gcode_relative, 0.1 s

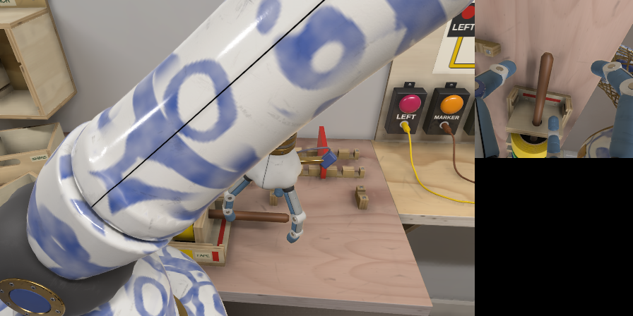R 340 -151 86, 3 6 -100, -95 30 -1, 110, tips 0 -62 147, 53 31 147, -57 32 146. Base. Camera -113 -163 527, 81 11 -58, 11 -99 -4

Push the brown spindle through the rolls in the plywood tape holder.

G91 G1 X-0.7 Y-9.4 Z-0.5 A0.7 B0.2 C-3.4 S108.2
